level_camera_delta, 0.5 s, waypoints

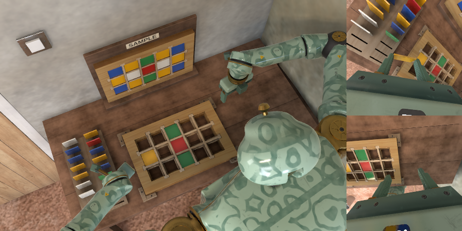R 195 1159 624, -1 100 0, 84 1 54, 72. L -217 1233 340, -13 91 40, 68 -22 70, 55. Base. Camera 1384, -2 91 42, 100 2 0

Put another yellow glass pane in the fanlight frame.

R500500500500500500500 L585508530476442439490 B500500500
